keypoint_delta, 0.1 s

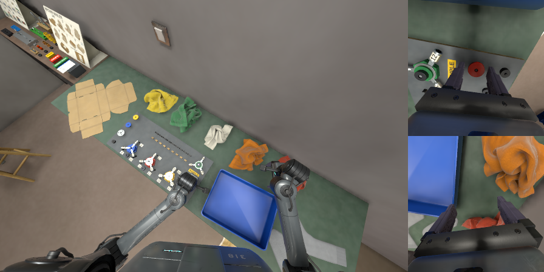R 339 725 62, 0 100 0, 7 0 100, 94. L -71 831 27, 0 100 0, -55 0 -83, 51. Base. Camera 869, 0 93 36, 100 0 0

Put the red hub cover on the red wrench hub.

L500500500522500533478500466 B500500500
